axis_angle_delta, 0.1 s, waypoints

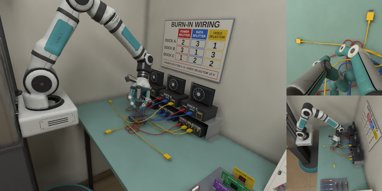R 453 -132 947, -38 -36 -85, 64 57 -52, 39, tips 0 28 100, 16 -5 146, 16 22 108, -16 22 108, -16 -5 146. Base. Camera 16 -758 1305, 56 75 -36, 81 -58 6

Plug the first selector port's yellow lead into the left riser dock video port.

position: -0.4 5.1 -0.1; rotation: 0.05 -0.02 -1.00 21.0; gripper: 3.8; thumb: 0.0 0.0 0.0; index: -0.1 0.0 0.0; middle: 0.0 0.0 0.0; ring: 0.0 0.0 0.0; little: 0.0 0.0 0.0
base: 0.0 0.1 0.0
